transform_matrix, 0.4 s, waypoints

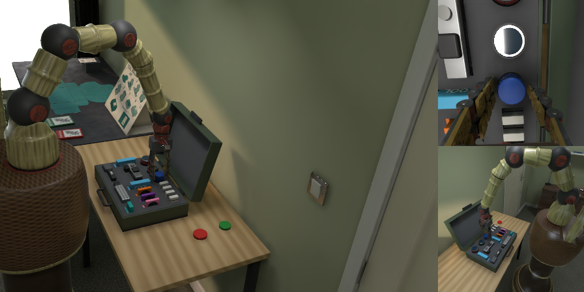R 577 115 110, -1 0 -100, 99 -12 -1, 53. Base. Camera -272 -1371 1209, 54 69 -48, 82 -57 10
matrix: 0.119 0.993 -0.007 0.577 0.993 -0.119 -0.001 0.115 -0.002 -0.007 -1.000 0.110; gripper: 0.053
base: 0.000 0.000 0.000

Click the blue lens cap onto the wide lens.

matrix: 0.119 0.993 -0.008 0.576 0.993 -0.119 -0.001 0.116 -0.002 -0.008 -1.000 0.128
